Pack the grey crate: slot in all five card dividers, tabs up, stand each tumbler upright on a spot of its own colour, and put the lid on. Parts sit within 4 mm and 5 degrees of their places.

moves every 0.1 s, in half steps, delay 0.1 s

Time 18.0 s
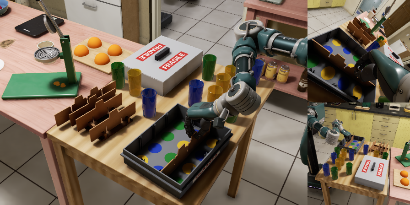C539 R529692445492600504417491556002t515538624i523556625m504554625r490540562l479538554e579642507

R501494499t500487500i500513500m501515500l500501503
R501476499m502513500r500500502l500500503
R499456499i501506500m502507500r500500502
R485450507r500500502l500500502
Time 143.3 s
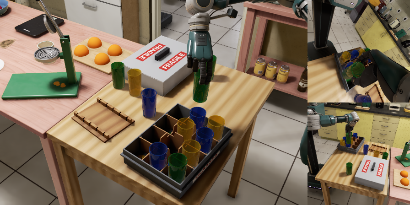C539 R534657473501600501501501400046t515515624i524576625m506576625r490542556l478541551e607603519

R444486405499494501500e417484468
R443490404499494501500e416490463
R443496406499494501500e416492458
R444506408500494500500e417498454
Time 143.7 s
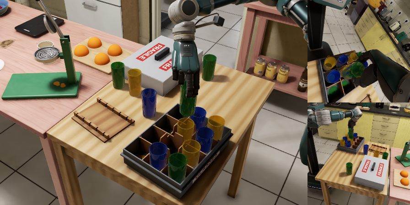C539 R522654453501600500505500400046t515515624i524576625m506576625r490542556l478541551e589599512

R455518423500496500500e430506458
R468528447e453514471
R484526473500498503500e474514486
R496514490
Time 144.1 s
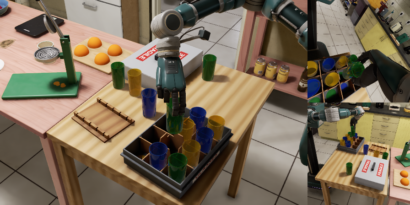C539 R512658438501600501509501400046t515515624i524576625m506576625r490542556l478541551e575600503

hold
hold
R501526496500500497500
R501556496501500496500
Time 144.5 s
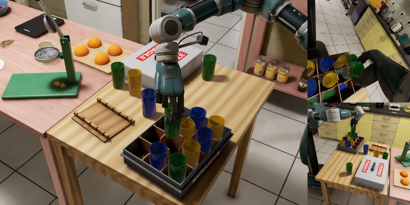C539 R511660437500600501509501400046t515515624i524576625m506576625r490542556l478541551e573601502

R500582497501500496500e483540498
R500586497e486536497
R501580496
R501568496
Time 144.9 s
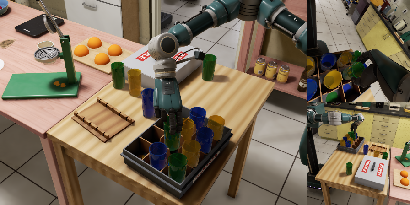C539 R511675437503600501509501400045t515515624i524575625m506576625r490542556l478541551e570608502

R501550496
R501532499
R501514499
hold
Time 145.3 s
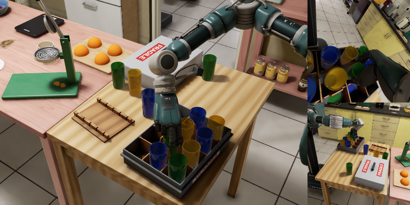C539 R511686437503600501510501400045t516515624i524574625m506576625r490542556l478541551e569614502

hold
R500500497500502500500t501507499i499497499m500496499
R500500497500504500500t501500500i500499500m500499500
Rt500499500i500501500m500501500
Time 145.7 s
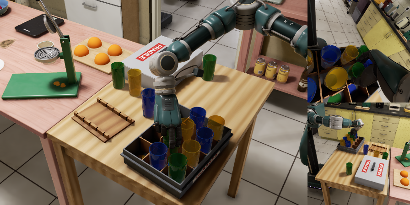C539 R511686437503600501509501400045t516515624i524574625m506576625r490542556l478541551e569615502

Rt499499500i500502500m500502500
Rt499498500i500503500m500503500
R501496499t500497500i500503500m500503500
R501474499t500492500i500510500m500508500r500500503l500500502e501482499
R503452503t500494500i500510500m500508500r500499504l500499503e509472503
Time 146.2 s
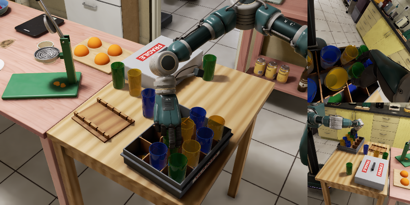C539 R511686437503600501508501400052t516512624i524578625m506580625r490542556l478541551e569614502

R512442525500506500500t499496500r501497505l501497504e530468518
R522446552500516500500r500499506l501498505e552472533
R533458579500526500500l500500503e577476547
R539474593500532500500r500501503l500500503e594486552
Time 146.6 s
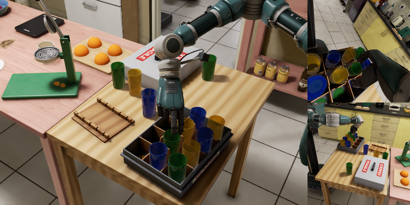C539 R514675444502600501500501400066t515506624i524587625m506587625r490540563l478539556e576608506

R540486602500536500500r500500502e600496549
R540492602501536501500i499500500r500500502l501500502e601500542
R540496602501536501500e598502533
R542500601501536499500r500500501l501500501e598508528
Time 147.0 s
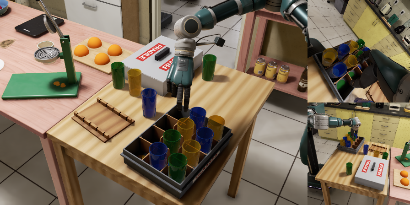C539 R523672466502600500475500403066t515506624i524587625m506587625r490540565l478539559e596606516

R540504602501536499500e591514521
R540506602500534500500e588516515
R540508602501536501500e585516510
R542508604503536500500e578518506
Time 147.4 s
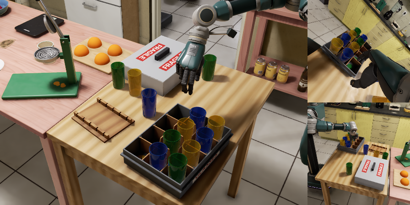C539 R531673488501600499451500413066t515506624i523587625m506587625r490540566l479539559e616608521

R542510604503536500500e574518501
R540510602500534500500e565518499
R540510602500534500500
R540510602501536501500
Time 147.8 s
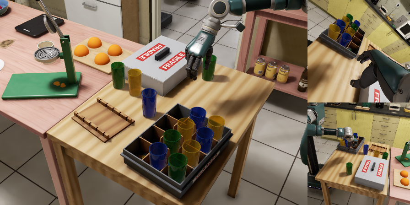C539 R540675510501600499430500428066t515506624i523587625m506587625r490540566l479539559e632612521

R542510601503536500500
R542510601501536499500
R540510602501534499500e528508494
R539510598501534501500e520508497
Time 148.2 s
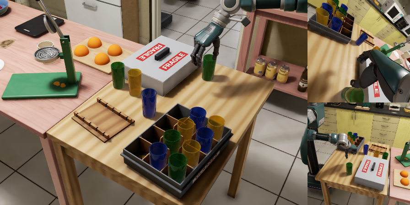C539 R549678532501600499414500449066t515506624i523587625m506587625r490540566l479539559e642616520

R533508581501528501500e514504497
R525508557503522500500
R513504529
hold
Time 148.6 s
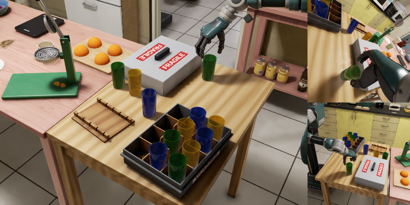C539 R555680549500600500406500466066t515506624i523587625m506587625r490540566l479539559e646617519

R500498497500500500500
hold
hold
R500514497
R500530497
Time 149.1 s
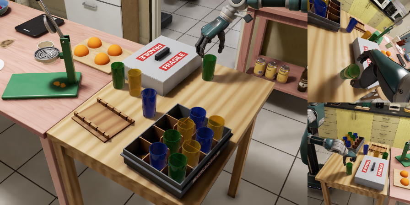C539 R555680549500600500406500467066t515506624i523587625m506587625r490540566l479539559e646617519

R500538497
R500532497
R500518497
hold
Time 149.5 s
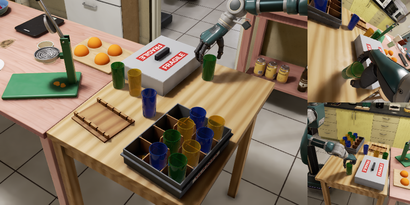C539 R555688549501600500406500466066t515506624i523587625m506587625r490540566l479539559e644619520

R501498496
R501498496
Rt500502500i500497500m500497500
Rt500505500i500495500m500495500
Ri500495500m500495500
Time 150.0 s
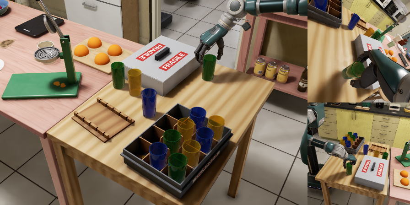C539 R555688549500600500406500466065t515507624i523587625m506586625r490540566l479539559e644619520

Rt500504500i500495500m500495500
Rt500504500i500495500m500495500
Rt500504500i500495500m500495500
Rt500504500i500495500m500495500
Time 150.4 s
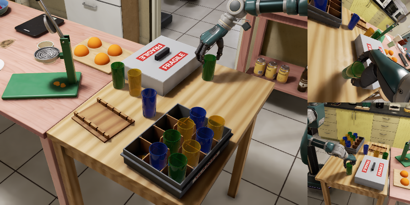C539 R555688549500600500406500466054t515512624i523580625m506580625r490540566l479539559e644619520

Rt500504500i500495500m500495500
Rt500499500i501500500m500495500
Rt500504500i500499500m500499500
Rt501509499i500497500m500498499r500500498l500500498
Rt501515498i499494499m500496498r500500497
R501496496m500495498l501500497
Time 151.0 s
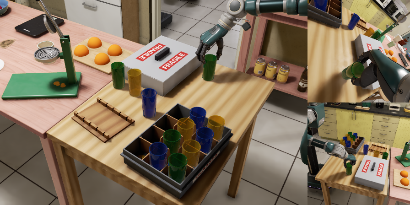C539 R555688549500600500406500466047t515514625i524576625m506576626r490540566l479539559e644619520

R498478493t500514498i499492499m500492498r500500497
R494458483r500500497l501501497
R479446458503504500500
R467448430501506499500r500500497l500500498
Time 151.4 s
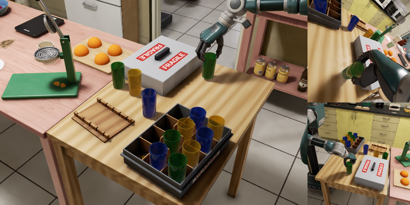C539 R554684548500600500406500466045t515515624i524576625m506575625r490540562l479539556e645618520

R456454410500506500500l500500498e499482499
R451460403500508500500r500501497l500500498
R451466401500508500500
R450472399500508500500r500501498l500501498
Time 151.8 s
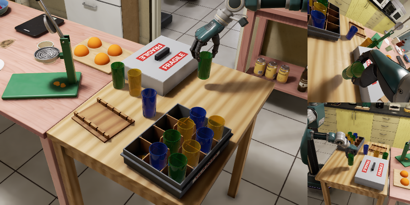C539 R546675531501600500404501471045t515515624i524576626m506575625r490540559l479540553e645615519

R450474399499508501500
R448476398499508501500r500501498
R451476398500508500500
R450478396500508500500
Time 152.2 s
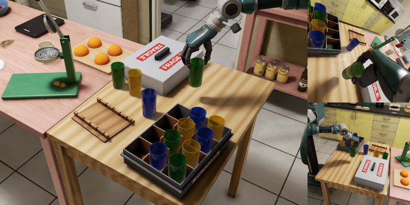C539 R535670511501600500403501477045t515515624i524576626m506575625r490541557l478541551e639611520

R448478398499508501500
R448478398499508501500
R450478399500510500500e419456489
R451480398500510500500e416454483
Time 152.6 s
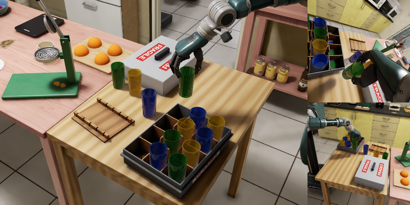C539 R524665490500600500402501482045t515515624i524576626m506575625r490542556l478541551e624604520

R451480398500508500500e412456476
R451480401500508500500e413460472
R459484416500508500500e424470472
R469488437e444480477
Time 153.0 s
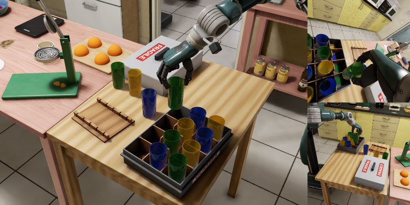C539 R513661470501600501401501488045t515515624i524576626m506575625r490542556l478541551e605594515

R485494466499502501500
R496496487
hold
hold
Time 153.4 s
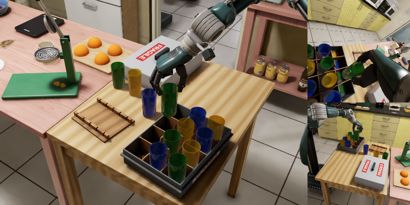C539 R509660461501600500400501490045t515515624i524576626m506575625r490542556l478541551e598591512

R499526499499502499500
R497556500496502499500
R499580501
R500588500e479546507
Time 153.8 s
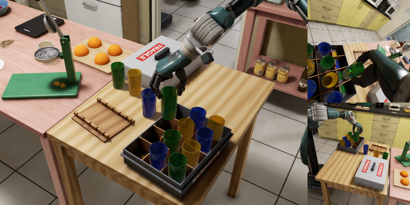C539 R509665462501600499400501491045t515515624i524576626m506575625r490542556l478541551e596594513

R503582497e477542503
R501568496e483536503
R501548496
R501532499
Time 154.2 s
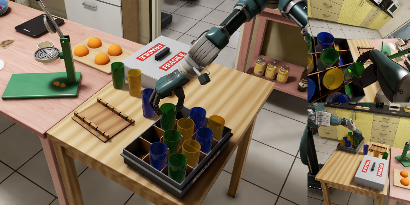C539 R509682462501600498400501491045t515515624i524576626m506575625r490542556l478541551e592603514

R501514499500500500500
hold
hold
hold
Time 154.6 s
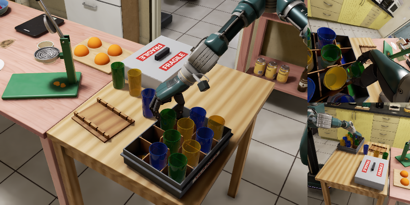C539 R509687462501600498400501491045t515515624i524576626m506575625r490542556l478541551e591605514

hold
hold
R499500499
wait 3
R501502499t501507499i500496499m500497499
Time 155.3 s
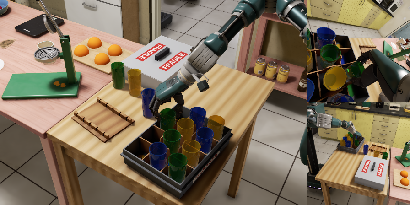C539 R508687462501600498400501491045t515515624i524576626m506575625r490542556l478541551e591606514

R503502497500498500500t501500500i500499500m500499500
Rt500499500i500501500m500501500
Rt500499500i500502500m500502500
Rt500498500i500503500m500503500
R500496497t500498500i500503500m500503500
R500474497t500493500i500509500m500509500r500499504l500499503
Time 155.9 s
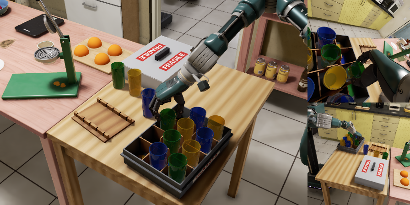C539 R509687462501600498400501490050t515513624i524578625m506577625r490542556l478541551e591606514

R499452501m500509500
R490448516r500497505l500499506
R481458534503498500500r500499505
R466476562503496500500e513484501
